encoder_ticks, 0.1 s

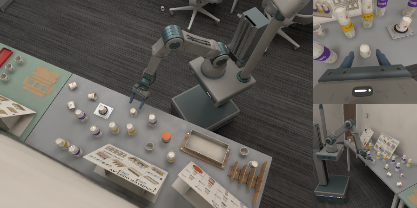R joints 13 44 -4 119 122 41 22, 622 -50 72, 68 34 -65, 45 -89 -1, 67. Torso joints 521. Base. Camera 744 577 1443, -16 -37 -91, -88 48 -4
2201,2546,1998,3403,3434,2515,2297,67,521,0,0,2048

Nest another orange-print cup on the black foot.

2203,2547,1999,3402,3426,2515,2301,67,521,0,0,2048
